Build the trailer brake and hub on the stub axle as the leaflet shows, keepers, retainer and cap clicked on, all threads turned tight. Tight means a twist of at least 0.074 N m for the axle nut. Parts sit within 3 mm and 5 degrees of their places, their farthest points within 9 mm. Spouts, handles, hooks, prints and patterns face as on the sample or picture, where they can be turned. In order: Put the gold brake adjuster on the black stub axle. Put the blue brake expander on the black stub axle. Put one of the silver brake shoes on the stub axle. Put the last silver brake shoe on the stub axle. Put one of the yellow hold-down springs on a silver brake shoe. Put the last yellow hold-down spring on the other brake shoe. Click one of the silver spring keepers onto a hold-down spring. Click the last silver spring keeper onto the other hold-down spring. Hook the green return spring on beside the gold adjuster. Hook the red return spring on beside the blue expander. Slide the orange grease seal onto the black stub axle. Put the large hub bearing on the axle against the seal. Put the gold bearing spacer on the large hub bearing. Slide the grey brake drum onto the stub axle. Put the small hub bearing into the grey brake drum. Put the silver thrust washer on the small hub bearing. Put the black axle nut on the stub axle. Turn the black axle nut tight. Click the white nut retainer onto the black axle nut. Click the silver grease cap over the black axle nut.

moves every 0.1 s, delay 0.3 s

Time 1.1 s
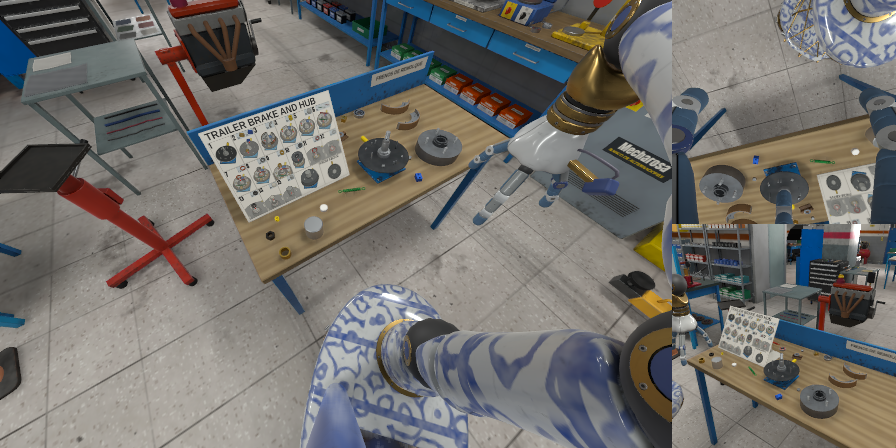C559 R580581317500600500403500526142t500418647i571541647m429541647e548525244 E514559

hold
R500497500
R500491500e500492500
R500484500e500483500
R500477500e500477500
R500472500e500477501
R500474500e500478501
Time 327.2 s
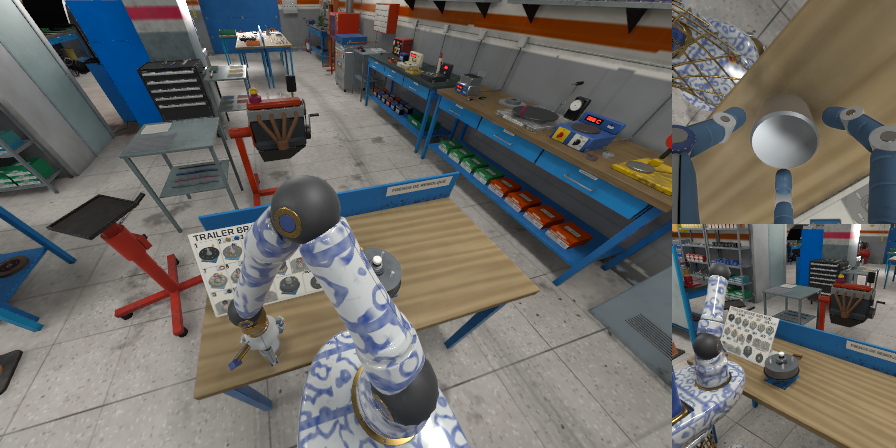C546 R452683304500600500451500587079t500453647i541524647m459523647e491550308 E485546

Rt500505500
Rt500505500i496497500m505497500
Rt500506500i495498500m505497500
Rt500506500i495498500m505497500
Rt500506500i495498500m505497500
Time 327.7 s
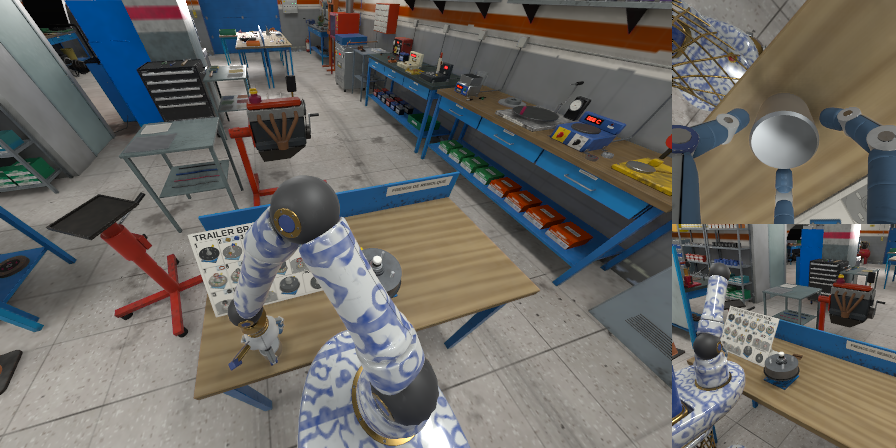C546 R452683304500600500451500587072t500457647i539522647m462522647e491550308 E485546

Rt500506500i495497500m505497500
Rt500501500i500499500m505497500
Rt500505498i495496498m505497498
Rt500511497i487492496m513493496
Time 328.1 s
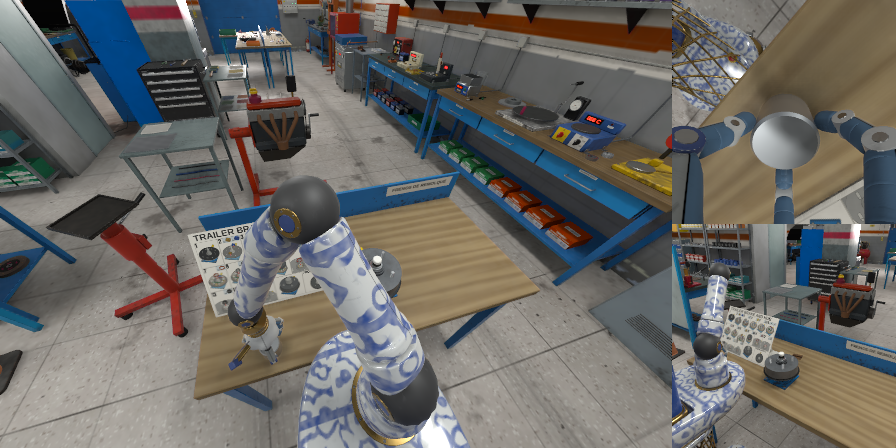C546 R452683304500600500451500587060t500463647i534520647m467519647e491550308 E485546

Rt500517494i479488492m519489492
Rt500517494i479488492m519488492
hold
Rt500516495
Ri480487493
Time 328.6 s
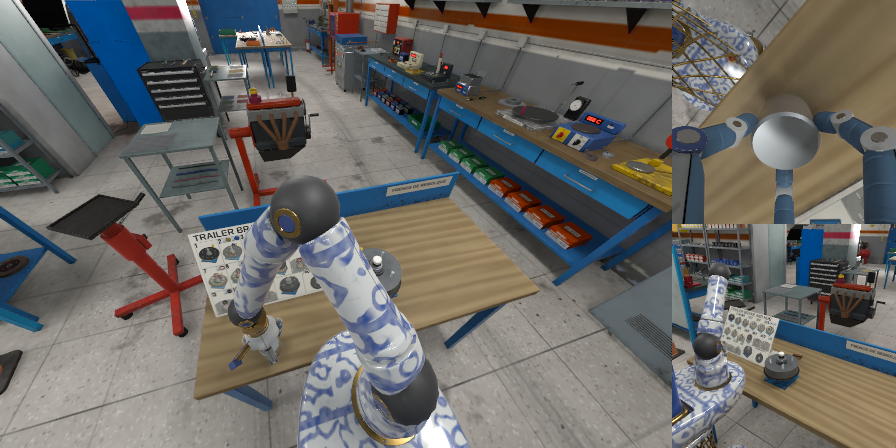C546 R452683304500600500451500587056t500465646i533519646m470518646e491550308 E485546

Rm519489493
R500498500
R500486500
R502474502
R510466510499500501500
R519465520
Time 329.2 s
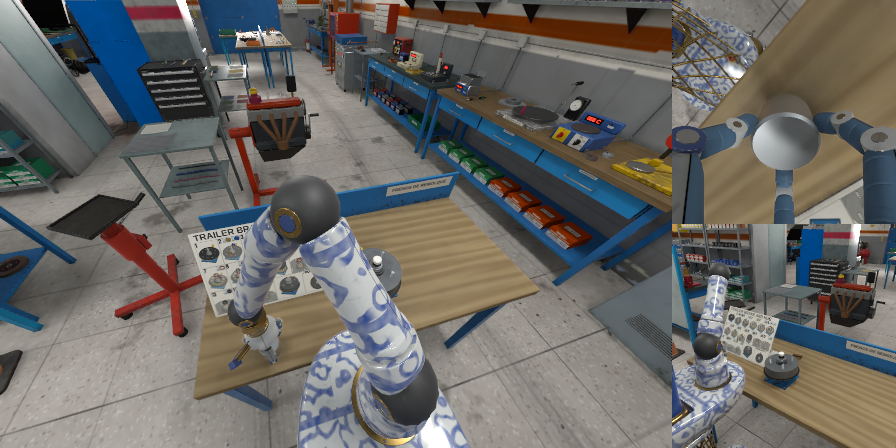C546 R452682304500600500451500587056t500465646i533519646m470518646e491550308 E485546

R526466529
R530469533
R532470534
R532470534
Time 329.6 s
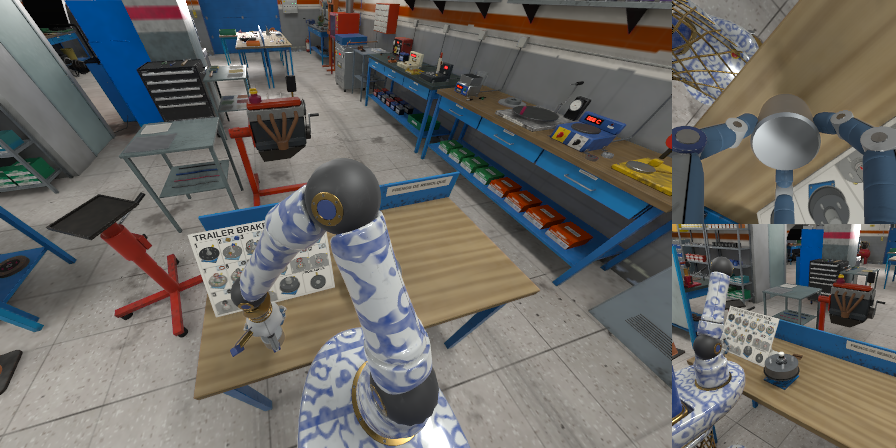C546 R457669310499600500451500587056t500465646i533519646m470518646e504543306 E485546

R533471533e530489482
R534473532e525490480
R537475532501500499500e519491478
R539476531
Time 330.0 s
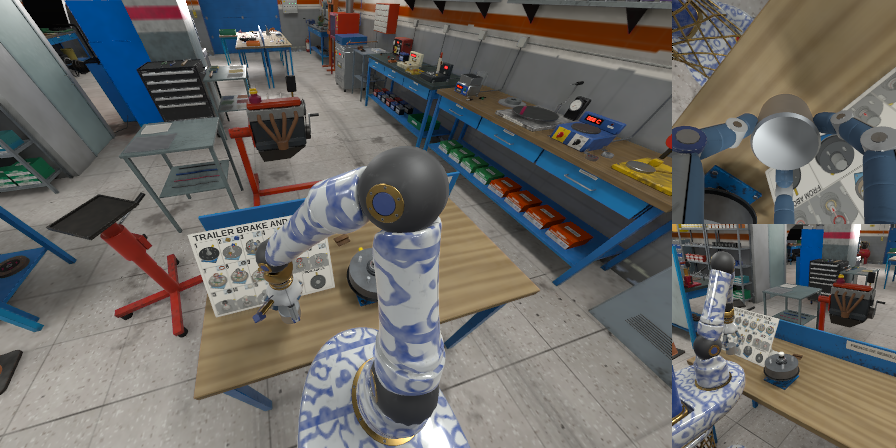C546 R470656323499600499451500587056t500465646i533519646m470518646e520536300 E485546

R542479530
R544481528
R545484526
R546486525
